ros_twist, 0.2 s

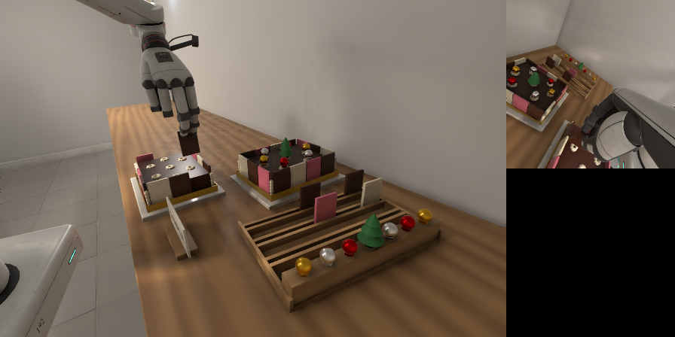R 472 234 971, 1 -1 -100, 15 -99 1, 2, tips 21 54 176, 34 77 178, 9 78 178, -14 60 80, -31 60 72. Camera 438 -406 1121, 27 87 -41, 94 -33 -6

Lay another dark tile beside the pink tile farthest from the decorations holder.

twist: {linear: {x: -0.123, y: 0.205, z: -0.009}, angular: {x: -0.02, y: 0.01, z: 0.08}}
gripper: {position: 0.000}
thumb: {thumb_x: 0.000, thumb_y: 0.000, thumb_z: 0.000}
index: {index_x: 0.000, index_y: 0.000, index_z: 0.000}
middle: {middle_x: 0.000, middle_y: 0.000, middle_z: 0.000}
ring: {ring_x: 0.000, ring_y: 0.000, ring_z: 0.000}
little: {little_x: 0.000, little_y: 0.000, little_z: 0.000}
